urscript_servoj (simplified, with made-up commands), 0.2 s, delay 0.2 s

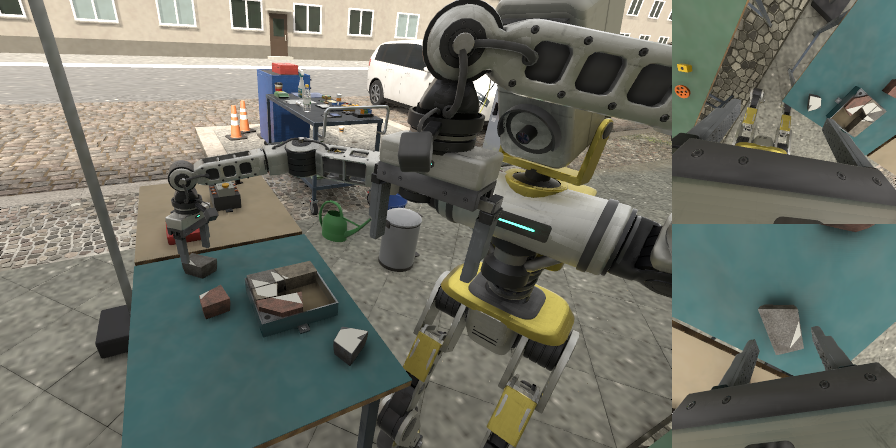R joints 92 74 -102 48 -82 83 -141, 400 -647 69, 1 1 -100, 91 41 1, 71. L joints 138 2 -106 67 139 -98 61, 403 -26 373, 0 0 -100, 0 -100 0, 110. Torso joints 355. Base. Camera 721 123 582, -66 -58 -48, -68 73 5
right: servoj([1.6080, 1.2887, -1.7749, 0.8332, -1.4382, 1.4509, -2.4587])
right: rq_move(90)
left: servoj([2.4034, 0.0412, -1.8522, 1.1688, 2.4183, -1.7146, 1.0692])
left: rq_move(0)
set_torso([0.355])
set_base([0.000, 0.000, 0.0000])

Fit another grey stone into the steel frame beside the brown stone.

right: servoj([1.5709, 1.2823, -1.7774, 0.8258, -1.4201, 1.4165, -2.4701])
left: servoj([2.4030, 0.0406, -1.8523, 1.1680, 2.4184, -1.7150, 1.0690])
